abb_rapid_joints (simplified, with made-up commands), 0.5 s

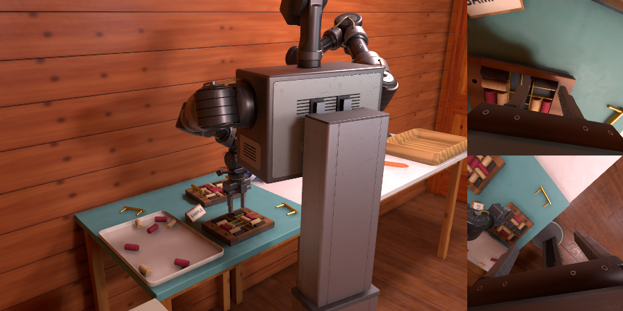R joints 120 26 -113 137 -65 12 -146, 380 -181 352, 0 0 -100, -27 -96 0, 110. L joints 75 -5 -117 68 -61 -5 0, 494 5 50, 0 0 -100, 24 -97 0, 55. Torso joints 916. Base. Camera -851 641 766, 86 -40 -32, -43 -91 -1
T_ROB_R: MoveAbsJ [120.0,26.3,-112.7,137.0,-64.6,12.1,-146.4], v10, fine, tool0;
T_ROB_R: g_MoveTo 110.0;
T_ROB_L: MoveAbsJ [75.0,-5.4,-117.1,67.7,-61.0,-4.7,-0.5], v10, fine, tool0;
T_ROB_L: g_MoveTo 54.8;
Set_torso [915.8];
Set_base [0.0,0.0,0.0];

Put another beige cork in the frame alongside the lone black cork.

T_ROB_R: MoveAbsJ [119.9,26.3,-112.7,137.1,-64.6,12.0,-146.4], v10, fine, tool0;
T_ROB_L: MoveAbsJ [76.7,8.1,-114.8,76.8,-61.2,-6.7,3.3], v200, fine, tool0;
